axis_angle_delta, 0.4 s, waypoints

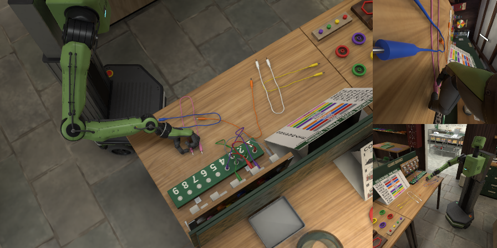R 462 -473 822, 41 -67 -62, 86 52 0, 8, tips 17 30 106, 18 64 107, 7 43 74, -10 40 66. Base. Camera 555 -1004 2512, -7 36 -93, 100 3 -6

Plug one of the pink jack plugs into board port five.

position: 0.0 -0.1 -0.3; rotation: 0.73 0.53 -0.43 0.2; gripper: 0.3; thumb: 0.1 0.5 0.0; index: 0.0 -0.4 0.0; middle: 0.0 0.0 0.0; ring: 0.0 0.0 0.0
base: 0.0 0.0 0.0
